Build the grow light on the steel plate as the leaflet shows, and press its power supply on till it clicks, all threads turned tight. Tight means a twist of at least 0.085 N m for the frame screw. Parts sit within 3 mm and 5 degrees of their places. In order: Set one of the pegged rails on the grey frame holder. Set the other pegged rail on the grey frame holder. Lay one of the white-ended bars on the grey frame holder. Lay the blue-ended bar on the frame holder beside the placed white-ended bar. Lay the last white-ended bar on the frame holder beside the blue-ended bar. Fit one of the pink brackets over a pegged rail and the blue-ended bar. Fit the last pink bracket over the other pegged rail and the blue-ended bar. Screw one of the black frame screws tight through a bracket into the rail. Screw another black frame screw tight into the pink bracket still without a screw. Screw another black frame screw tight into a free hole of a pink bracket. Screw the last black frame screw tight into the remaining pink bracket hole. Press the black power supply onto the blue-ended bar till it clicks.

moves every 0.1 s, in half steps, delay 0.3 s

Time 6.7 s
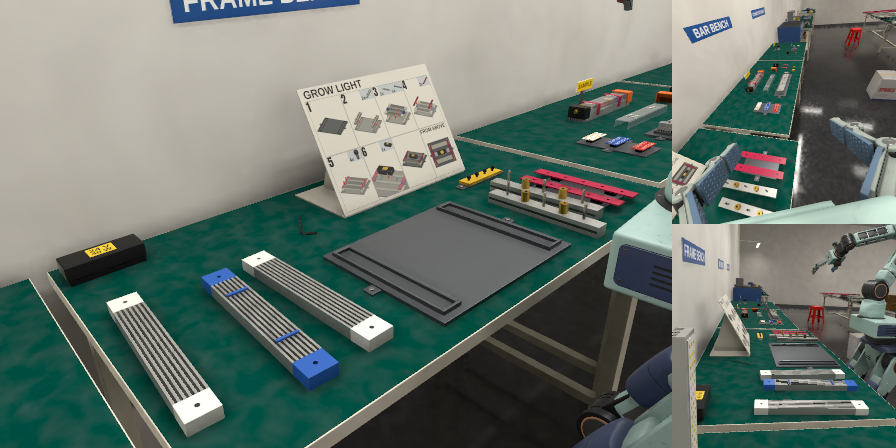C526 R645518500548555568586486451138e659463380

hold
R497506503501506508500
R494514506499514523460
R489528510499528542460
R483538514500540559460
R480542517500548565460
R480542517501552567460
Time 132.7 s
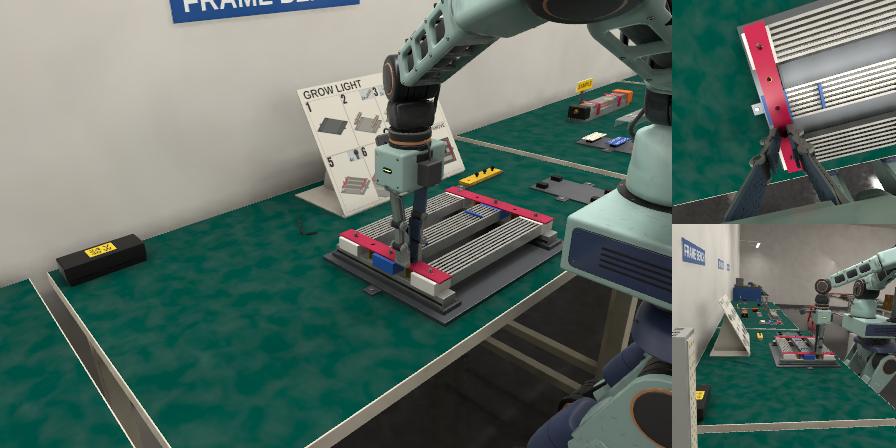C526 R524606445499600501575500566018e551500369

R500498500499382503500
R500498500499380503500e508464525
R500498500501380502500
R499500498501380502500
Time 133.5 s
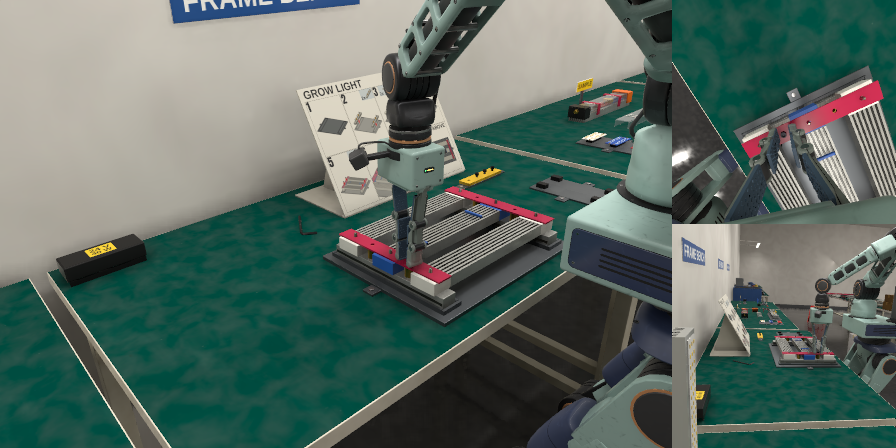C526 R524605445500600500432500574019e555485380

R501500497501380502500
R500498500501380502500e515468539
R500498500498382501500
R500500500498382501500
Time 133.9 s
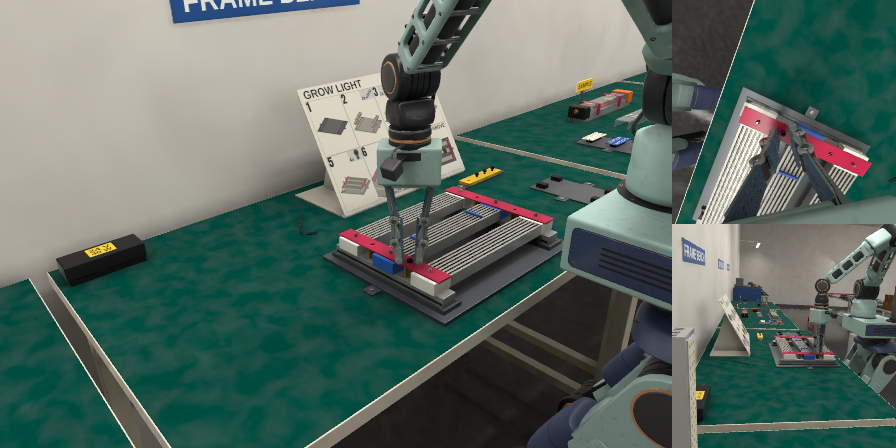C526 R524606445500600500400500493019e557477389

R500500500499382503500e514474544
R502500499499384503500
R502500499501382502500
R501498502501382502500e513480540
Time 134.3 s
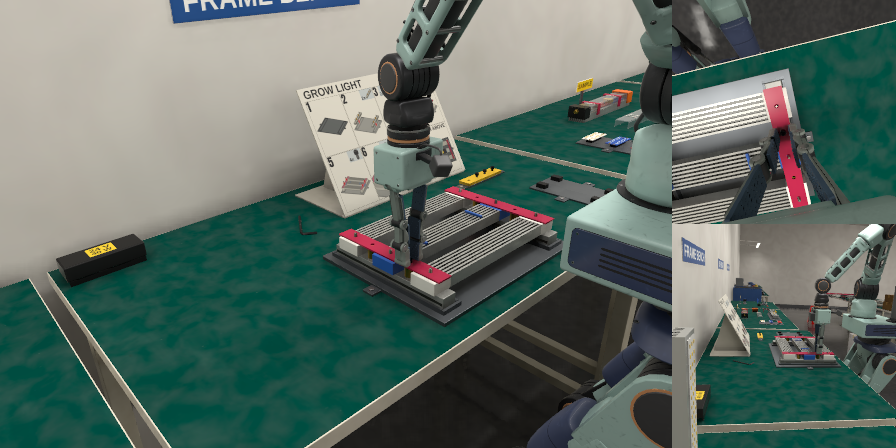C526 R524606445500600499443499418019e560471399

R500498500498382501500
R499500498498382501500
R501500502499382503500e512488536
R501500502499382503500
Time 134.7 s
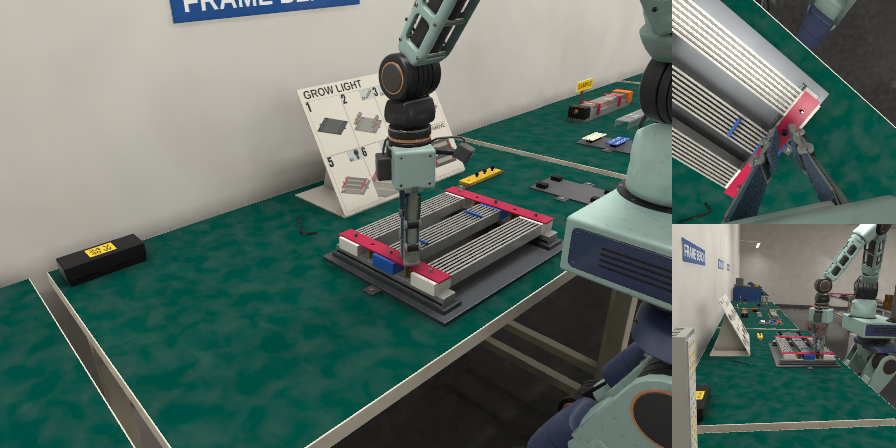C526 R524605445501600500529500404019e563466408

R500500500501382502500
R500498500501382502500
R502500499498380501500
R500502500498382501500e506496532
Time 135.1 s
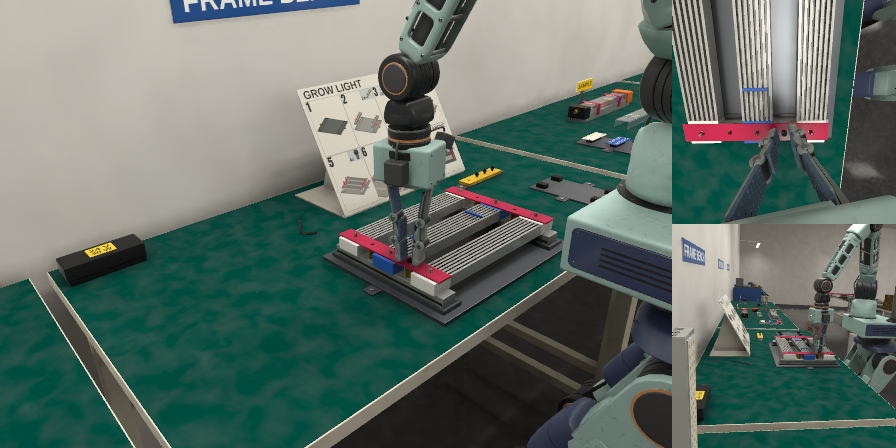C526 R524606445500600500593500462019e565463416

R498506501499382503500
R499506498501408502500
R501504502500458500500
R500502500500490500482
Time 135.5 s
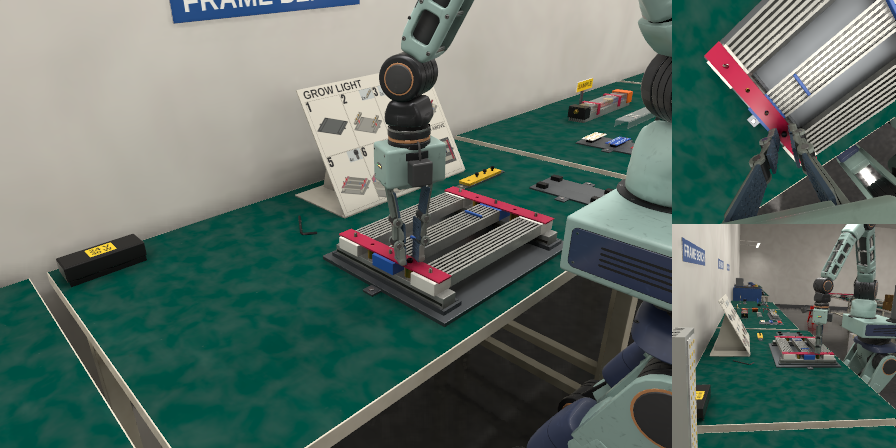C526 R524606445500600500582500557018e567462424

hold
hold
hold
hold
